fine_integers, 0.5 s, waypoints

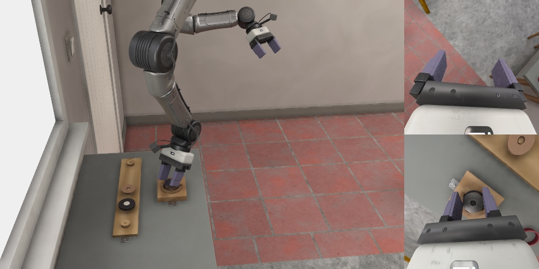R -121 -433 56, -36 -37 -86, -70 71 0, 43. L 314 131 265, 47 -60 -64, -75 -65 6, 94. Base. Camera -108 -1610 911, 7 86 -51, 100 -9 -1
-12099,-43275,5595,9999,-24296,2847,4251,31434,13141,26450,23188,-10171,10425,9400,0,0,0

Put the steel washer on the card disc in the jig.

-12148,-43155,4946,9995,-24301,2854,5150,31428,13151,26453,23189,-10171,10420,9400,0,5,0
